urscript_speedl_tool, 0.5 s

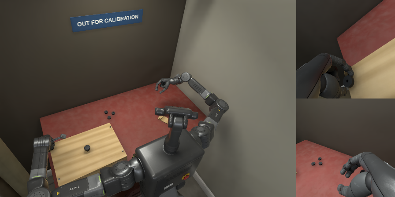R 162 934 1058, -51 76 -40, -70 -9 71, 22, tips 15 28 125, 24 66 125, 6 66 126, -10 41 66, -21 39 60. L -498 1064 620, -1 100 0, 52 0 -85, 5, tips -2 -33 123, 32 -61 125, 6 -44 69, -10 -42 61, -22 -41 56. Base. Camera 2026, 6 69 72, 100 -9 0

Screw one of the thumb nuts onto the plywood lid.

speedl(in_tool([0.000, 0.000, 0.000, 0.00, 0.00, 0.00]), a=5) # right
rq_move(196) # right
set_thumb([0.000, 0.000, 0.000]) # right
set_index([0.000, 0.000, 0.000]) # right
set_middle([0.000, 0.000, 0.000]) # right
set_ring([0.000, 0.000, 0.000]) # right
set_little([0.000, 0.000, 0.000]) # right
speedl(in_tool([-0.001, 0.000, 0.001, 0.00, 0.00, 0.00]), a=5) # left
rq_move(217) # left
set_thumb([0.037, 0.008, 0.001]) # left
set_index([-0.035, -0.010, 0.000]) # left
set_middle([0.000, 0.000, 0.000]) # left
set_ring([0.000, 0.000, 0.000]) # left
set_little([0.000, 0.000, 0.000]) # left
set_base([0.000, 0.000, 0.000])
